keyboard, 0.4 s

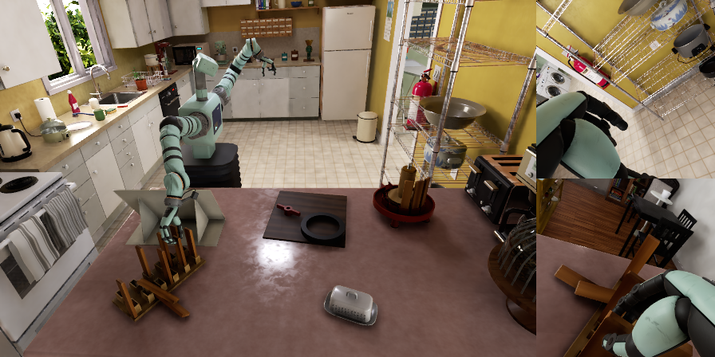R -361 720 860, 24 95 -17, -59 0 -81, 17, tips 13 24 105, 20 53 106, 6 54 105. L -15 422 2066, 0 100 0, -98 0 -20, 39, tips 13 -4 105, 13 -75 105, 5 -36 62. Base. Camera 879, -3 50 87, 100 5 0

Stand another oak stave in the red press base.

R> x17 thumb 0 3 0 index 0 -5 0 middle 0 -5 0
